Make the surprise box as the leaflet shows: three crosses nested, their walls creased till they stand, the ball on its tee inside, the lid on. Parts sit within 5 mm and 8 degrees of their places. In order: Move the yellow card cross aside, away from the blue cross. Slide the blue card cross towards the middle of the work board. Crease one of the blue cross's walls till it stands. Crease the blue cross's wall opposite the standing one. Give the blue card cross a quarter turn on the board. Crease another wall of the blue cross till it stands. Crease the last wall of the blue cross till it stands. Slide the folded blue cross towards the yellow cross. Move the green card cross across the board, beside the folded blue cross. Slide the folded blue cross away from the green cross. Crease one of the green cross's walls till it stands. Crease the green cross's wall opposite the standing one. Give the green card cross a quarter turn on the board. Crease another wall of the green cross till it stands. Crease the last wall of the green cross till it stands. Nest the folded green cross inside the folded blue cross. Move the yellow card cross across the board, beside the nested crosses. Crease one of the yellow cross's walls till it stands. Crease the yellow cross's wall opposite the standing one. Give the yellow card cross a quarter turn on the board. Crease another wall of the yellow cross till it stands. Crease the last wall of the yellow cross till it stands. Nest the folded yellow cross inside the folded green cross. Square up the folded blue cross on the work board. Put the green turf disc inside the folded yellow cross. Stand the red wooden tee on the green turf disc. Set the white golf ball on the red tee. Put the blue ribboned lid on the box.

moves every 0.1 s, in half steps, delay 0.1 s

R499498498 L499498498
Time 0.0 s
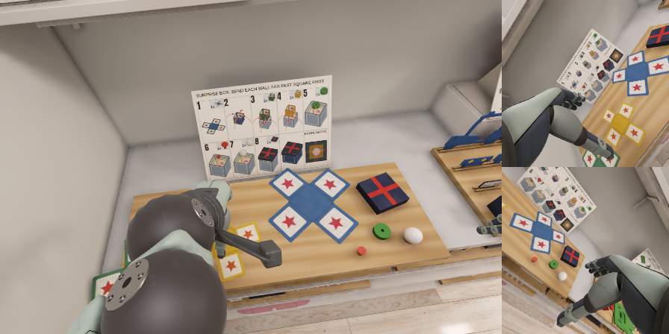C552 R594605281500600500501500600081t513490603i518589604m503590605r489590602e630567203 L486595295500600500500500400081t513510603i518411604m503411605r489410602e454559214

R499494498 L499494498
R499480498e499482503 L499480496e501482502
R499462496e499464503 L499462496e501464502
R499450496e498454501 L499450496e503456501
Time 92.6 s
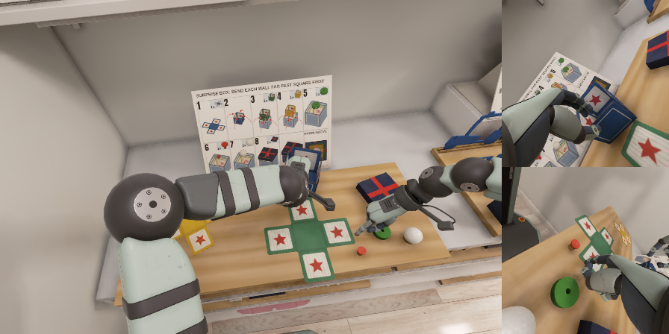C552 R579669324507600501401507488000t528565580i524592602m504534554r492531550e643586286 L528646350507597524474525407024t513479604i520442605m505443605r491466555e467570286

L501512504498498501500t500498501i500503500m500503500
L500530513492498502500t500496500i500505500m500505500
L501538515492500502500i500505500
L501528508t500495500i500505500m500505500
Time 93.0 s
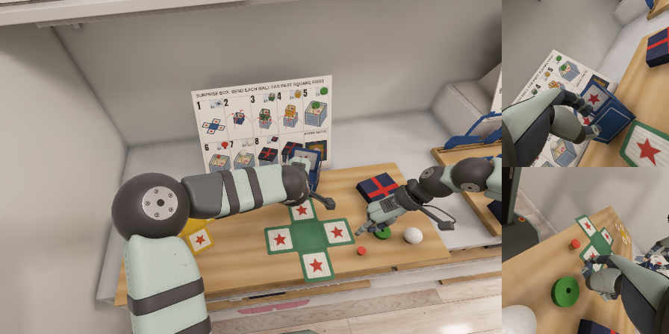C552 R580669324507600501401507488000t528565580i524592602m504534554r492531550e643586286 L529650352505598521475521406020t513478604i520445605m505445605r491466556e469573289

L498516501t500496500i500505500m500505500
Li500506500m500505500
Lt500496500i500506500m500505500
R499498498 Lt500496500i500506500m500505500
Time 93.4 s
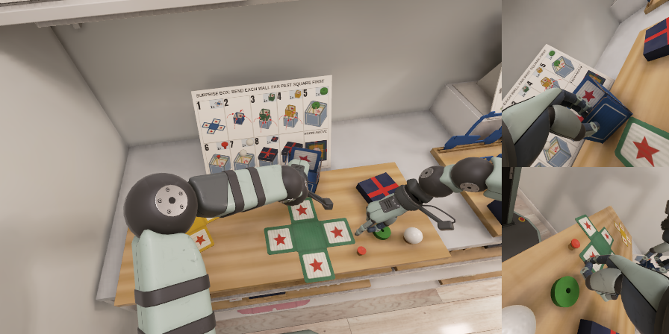C552 R579669324507600501401507488000t528565580i524592602m504534554r492531550e643586286 L529653353505598520474521406011t513474604i520451606m505451605r491466556e470574289

Lt500496500i500506500m500505500
Lt500496500i500505500m500505500
Lt500495500m500504500
Lt500495500
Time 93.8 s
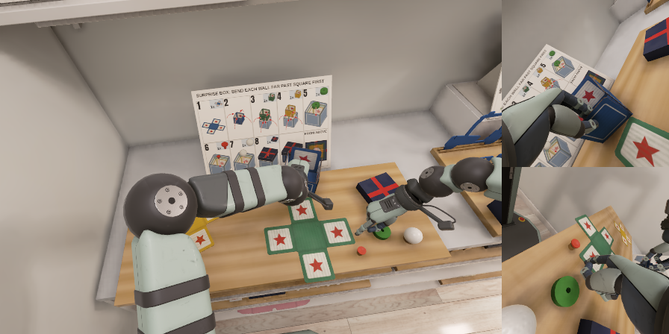C552 R580669324507600501401507488000t528565580i524592602m504534554r492531550e643586286 L529653353505598520474521406001t513470604i520456606m505456605r491466556e470575289

Lt500494498i499506498m500503498r500500499
Lt502480491i496512495m499509494r500500498
Lt504469482i494518491m498515490r500500497
Lt505466479i494518490m498516489
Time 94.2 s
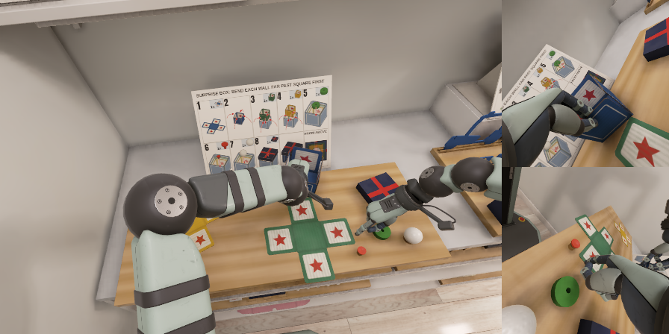C552 R580669324507600501401507488000t528565580i524592602m504534554r492531550e643586286 L529653353505598520474521406000t512467604i519459605m506458605r491466555e470574289

Li494519490m497517490r500500498
Lm498517489r500500498
L497498497r500500498
Lr500500498
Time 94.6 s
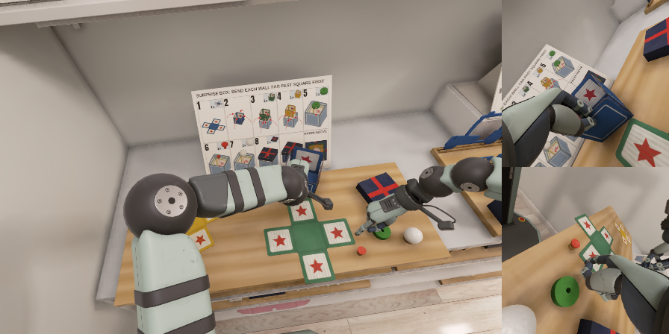C552 R580669324507600501401507488000t528565580i524592602m504534554r492531550e643586286 L529653353505598520474521406000t512466604i520460605m505458605r491466552e469574289

hold
Lt506467480i493517491r500500498
L497498497500498500500
L487498494500488500500
L478498490500478500500r500499498
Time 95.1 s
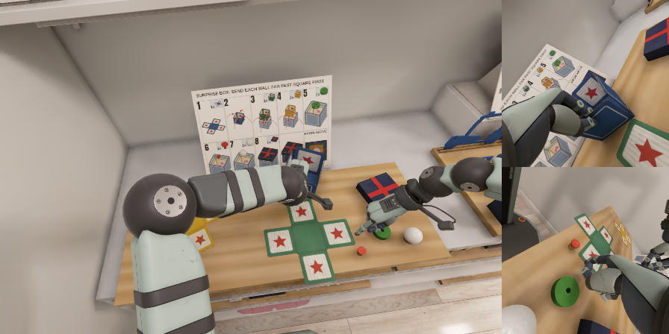C552 R580669324507600501401507488000t528565580i524592602m504534554r492531550e643586286 L528653353505598520476521405000t512467604i520460605m505458605r491466549e470574289

L474498490500474500500
L469496489500474500500
L463498489500474500500
L456500489500474500500t507467480r500499499
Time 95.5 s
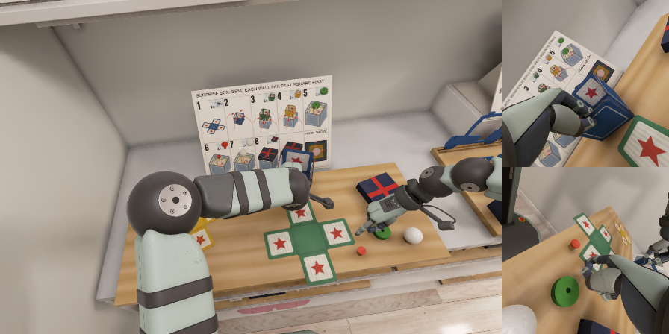C552 R580669324507600501401507488000t528565580i524592602m504534554r492531550e643586286 L522653351501598521494521402000t512467604i520460605m505458605r491465548e472572289

L450500487500478500500
L445498486500482500500e477502495
L444498482500486500500e468502492
L446498477500492500500
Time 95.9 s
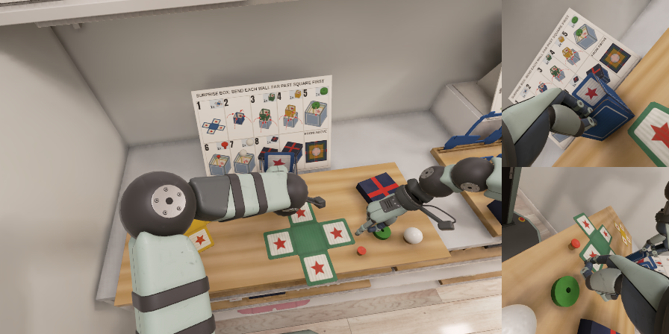C552 R580669324507600501401507488000t528565580i524592602m504534554r492531550e643586286 L511653349498598521510521403000t512467604i520460605m505458605r491464547e467572287

L454498469
L461500458
L471500450
L480498450
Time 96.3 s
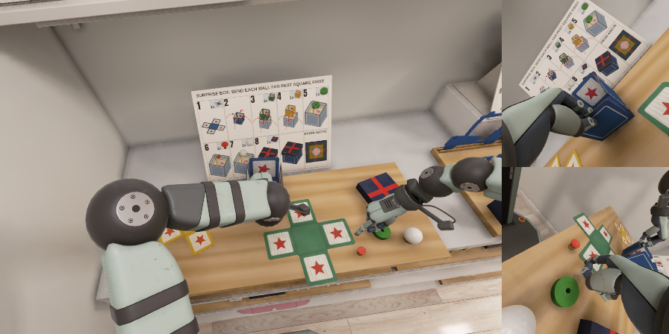C552 R579669324507600501401507488000t528565580i524592602m504534554r492531550e643586286 L503653343498598521512521403000t512467604i520460605m505458605r491464547e461570284

L489498466
hold
hold
hold
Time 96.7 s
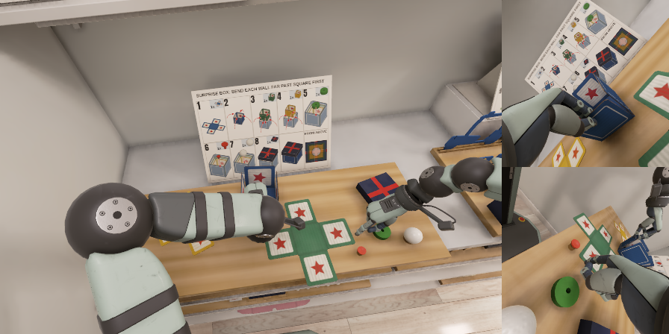C552 R580669324507600501401507488000t528565580i524592602m504534554r492531550e643586286 L500653336498598521512521403000t512467604i520460605m505458605r491464547e459568282

hold
Lt505474487i495513494m499514492
Lt502490496i498505498m500505497
Lt500501500i500499500m500499500
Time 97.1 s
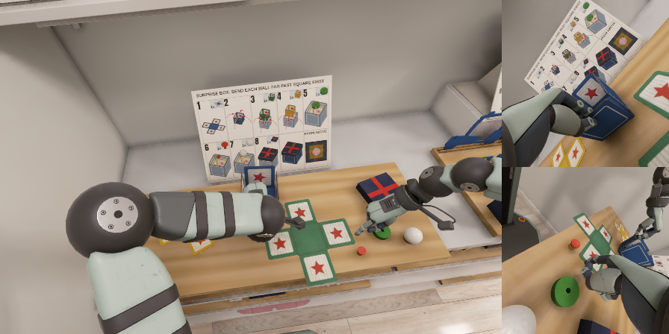C552 R579669324507600501401507488000t528565580i524592602m504534554r492531550e643586286 L500653336498598521512521403000t512467604i520460605m505458605r491464547e459568282

hold
Lm500499500
Lt500499500i500498501m500499500
Lt501501499i501494501m500497499
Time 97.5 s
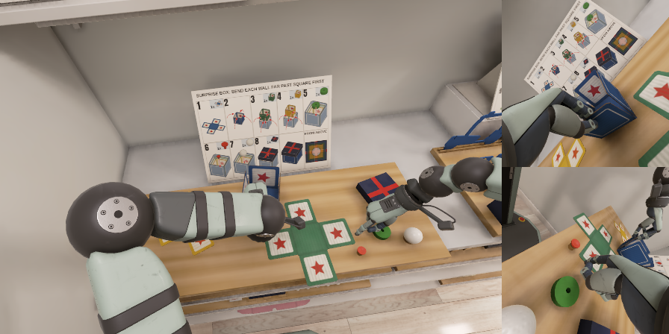C552 R580669324507600501401507488000t528565580i524592602m504534554r492531550e643586286 L500653336498598521512521403000t512470605i520460605m505456605r491464547e459568282

Lt501505499i500488500m500492499r500501502
Lt501510500i500485500m500489500r500501504
Lt500508500i500487500m500492500r500500505
Lt500503501i500493500m500496501r500501505
